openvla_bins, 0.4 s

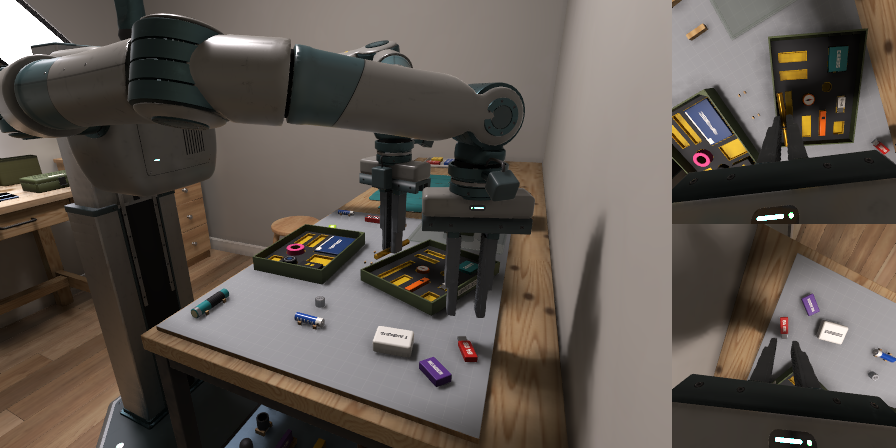R 183 115 525, 4 94 34, -98 -3 20, 27. L 110 41 730, 3 94 34, 70 22 -68, 10. Base. Camera 1180, -4 -94 -34

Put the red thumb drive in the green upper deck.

127 137 118 128 107 121 54 131 135 124 128 139 131 1 128 128 128
